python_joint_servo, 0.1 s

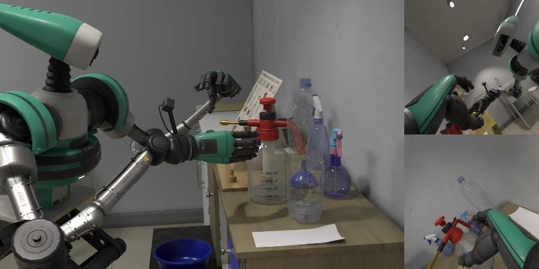R joints 49 37 -46 127 14 -41 122, 522 53 1053, 24 96 -14, 97 -24 7, 83, tips 15 -2 124, 21 96 126, 4 96 125, -12 96 122, -28 97 106. L joints 27 46 22 102 146 -92 -50, 386 277 1117, 0 -87 -49, 1 49 -87, 69, tips 15 -5 124, 24 -89 126, 6 -89 125, -10 -41 66, -21 -39 59. Torso joints 193. Base. Camera 806 -1167 1331, -29 94 -21, 96 28 -5
right.servo_j([0.857, 0.639, -0.811, 2.212, 0.238, -0.715, 2.126])
right.gripper.move(0.083)
right.move_thumb(0.015, -0.002, 0.124)
right.move_index(0.021, 0.096, 0.126)
right.move_middle(0.004, 0.096, 0.125)
right.move_ring(-0.012, 0.096, 0.122)
right.move_little(-0.028, 0.097, 0.106)
left.servo_j([0.467, 0.810, 0.388, 1.780, 2.547, -1.597, -0.868])
left.gripper.move(0.069)
left.move_thumb(0.015, -0.005, 0.124)
left.move_index(0.024, -0.089, 0.126)
left.move_middle(0.006, -0.089, 0.125)
left.move_ring(-0.010, -0.041, 0.066)
left.move_little(-0.021, -0.039, 0.059)
torso.move(0.193)
base.move(0.000, 0.000, 0.000)

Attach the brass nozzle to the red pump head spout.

right.servo_j([0.836, 0.713, -0.781, 2.274, 0.269, -0.706, 2.141])
right.gripper.move(0.084)
right.move_little(-0.028, 0.096, 0.106)
left.servo_j([0.457, 0.812, 0.402, 1.779, 2.555, -1.610, -0.864])
left.move_thumb(0.015, -0.004, 0.124)
left.move_little(-0.022, -0.039, 0.059)
